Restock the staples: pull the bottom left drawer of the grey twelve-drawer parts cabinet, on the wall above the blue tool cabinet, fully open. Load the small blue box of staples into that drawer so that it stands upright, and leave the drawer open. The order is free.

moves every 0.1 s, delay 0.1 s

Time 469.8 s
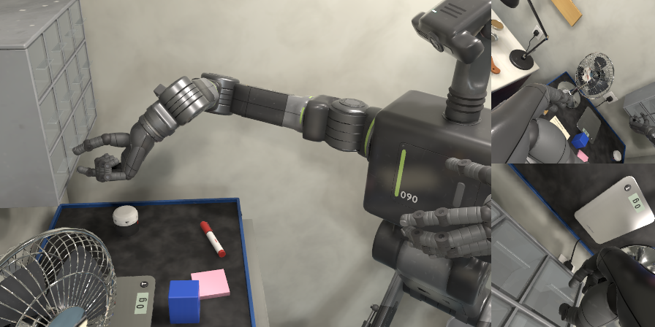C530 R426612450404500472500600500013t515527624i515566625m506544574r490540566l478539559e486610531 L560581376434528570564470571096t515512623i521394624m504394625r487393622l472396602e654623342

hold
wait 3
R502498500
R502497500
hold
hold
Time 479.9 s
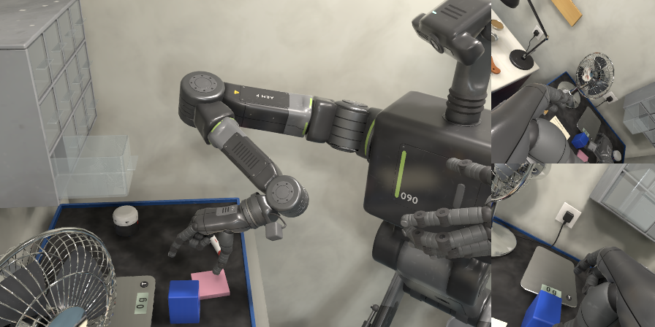C530 R479660435459591492409459504053t515500624i515593625m506544574r490540566l479540559e479601498 L561581376434527570564470571096t515512623i521394624m504394625r487393622l472396602e654623341

R506509500508495501500
hold
hold
hold
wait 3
R500500501
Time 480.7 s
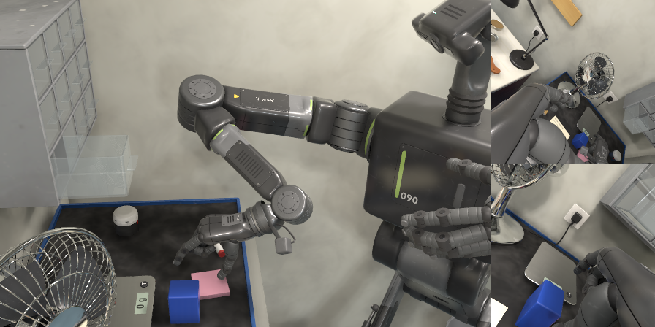C530 R481663435458591498409458495053t515500624i515593625m506544574r490540566l479540559e479601494 L561581376434527570564470571096t515512623i521394624m504394625r487393622l472396602e654623341

hold
hold
hold
R494506500500500496500
R487514499501500492500
R481520499501500489500
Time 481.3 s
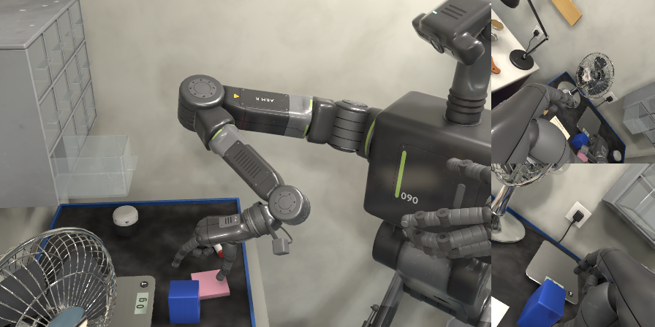C530 R479665435461592498408461495053t515500624i515593625m506544574r490540566l479540559e479601495 L561581376434527570564470571096t515512623i521394624m504394625r487393622l472396602e654623341

R480522498500500489500
R485521498500500492500
R491519499500500495500
R497517500
R499515501
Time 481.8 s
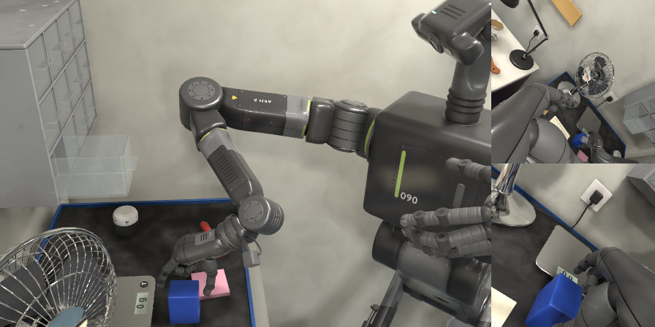C530 R473676434474597499403474495053t515500624i515593625m506544574r490540566l479540559e478605501 L560581376434528570564470571096t515512623i521394624m504394625r487393622l472396602e654623341

R500509500
R500503500
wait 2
Rt500503500i500498500
Rt500505500i500495500
hold
Rt500505500i500495500
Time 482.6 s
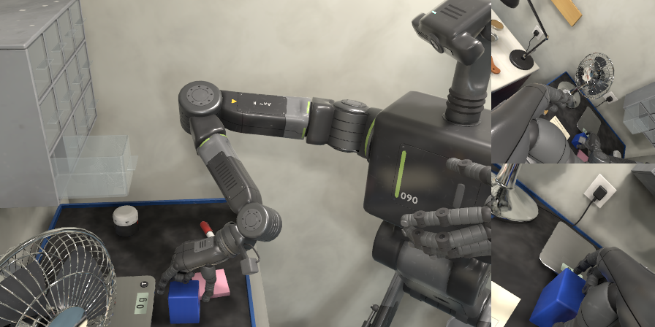C530 R472680434474597499403474495050t515503624i515591625m506544574r490540566l479540559e478607500 L560581376434527570564470571096t515512623i521394624m504394625r487393622l472396602e654623341

Rt500504500i500495500
Rt500504500i500495500
Rt500504500i500495500
Rt500499500i500495500
Ri500495500
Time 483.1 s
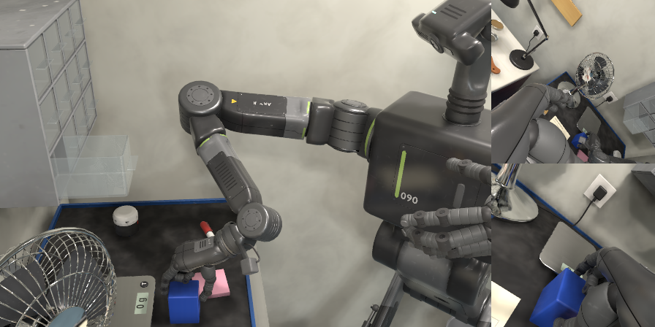C530 R472680434474597499403474495040t515508624i515583625m506544574r490540566l479540559e478607500 L561581376434527570564470571096t515512623i521394624m504394625r487393622l472396602e654623341

Rt501507500i501493500m500500499
Rt501517499i501487499m500500497r500500497l500500498
Rt502525497i502480497
R501498501m500500497r500500497l501500497
R501490501t501524497i502478496m500500497r500500497
